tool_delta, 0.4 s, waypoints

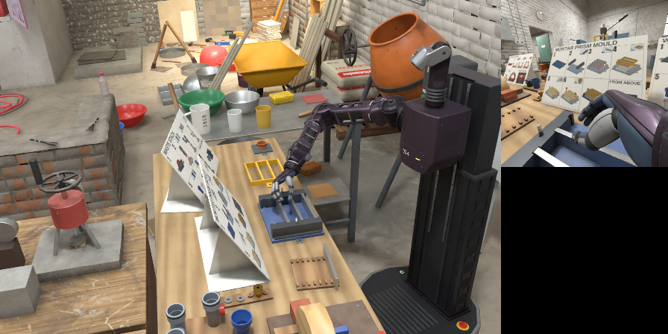R 72 932 1454, 11 67 -74, -94 -18 -30, 17, tips 13 24 104, 17 54 105, 3 54 105, -10 55 102, -23 56 92. Base. Camera 1031, -3 48 88, 100 6 0

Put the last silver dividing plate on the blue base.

R591454560501499509501t500500500i501500500m500500500r500500500l500500500 B500500500
